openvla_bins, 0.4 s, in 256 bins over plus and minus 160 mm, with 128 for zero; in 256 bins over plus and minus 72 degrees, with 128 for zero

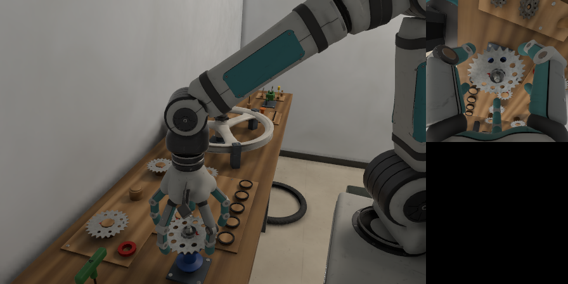R -49 174 640, -2 90 44, -59 -36 72, 123, tips 0 -70 146, 66 -21 146, 41 56 146, -41 56 146, -66 -22 146. Camera 553, 2 -90 -44

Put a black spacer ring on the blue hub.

128 126 128 128 128 128 199 128 128 128 128 128 128 128 128 128 128 128 128 128 128 128
